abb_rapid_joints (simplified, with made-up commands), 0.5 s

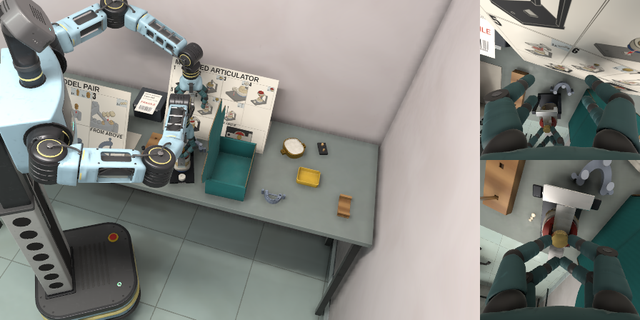R joints 76 10 -92 81 75 -88 71, 460 2 937, 0 -9 -100, 100 1 0, 19, tips 19 -17 130, 19 17 130, -19 6 127, -19 -7 127. L joints 97 38 -110 85 -83 74 34, 535 192 991, 1 -1 -100, 98 -20 1, 72, tips 19 44 131, 19 -45 131, -19 -45 131, -19 44 131. Torso joints 780. Base. Camera 264 -1050 2193, 24 59 -77, 96 -28 8
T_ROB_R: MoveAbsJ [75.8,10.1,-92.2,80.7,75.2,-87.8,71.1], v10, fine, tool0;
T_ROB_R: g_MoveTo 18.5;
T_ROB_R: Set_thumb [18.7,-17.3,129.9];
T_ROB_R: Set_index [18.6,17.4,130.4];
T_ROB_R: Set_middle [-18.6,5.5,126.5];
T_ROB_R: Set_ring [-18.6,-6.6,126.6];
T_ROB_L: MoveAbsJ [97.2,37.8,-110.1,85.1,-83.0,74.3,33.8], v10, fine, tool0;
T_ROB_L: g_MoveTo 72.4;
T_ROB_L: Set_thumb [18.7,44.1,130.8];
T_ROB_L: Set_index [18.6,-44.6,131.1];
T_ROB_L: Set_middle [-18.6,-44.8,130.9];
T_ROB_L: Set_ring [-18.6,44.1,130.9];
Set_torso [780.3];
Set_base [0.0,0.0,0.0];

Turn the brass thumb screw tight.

T_ROB_R: MoveAbsJ [71.0,10.3,-86.1,80.7,75.2,-90.5,139.0], v50, fine, tool0;
T_ROB_R: g_MoveTo 4.0;
T_ROB_R: Set_thumb [18.9,-6.0,125.8];
T_ROB_R: Set_index [18.6,-0.8,123.2];
T_ROB_R: Set_middle [-18.6,-1.1,123.3];
T_ROB_R: Set_ring [-18.6,-0.8,123.8];
T_ROB_L: MoveAbsJ [97.3,37.8,-110.1,85.1,-82.9,74.3,33.8], v10, fine, tool0;
T_ROB_L: g_MoveTo 71.8;
T_ROB_L: Set_thumb [18.7,43.8,130.9];
T_ROB_L: Set_index [18.6,-44.2,131.2];
T_ROB_L: Set_middle [-18.6,-44.4,131.0];
T_ROB_L: Set_ring [-18.6,43.7,131.0];
Set_base [0.1,-0.2,0.0];
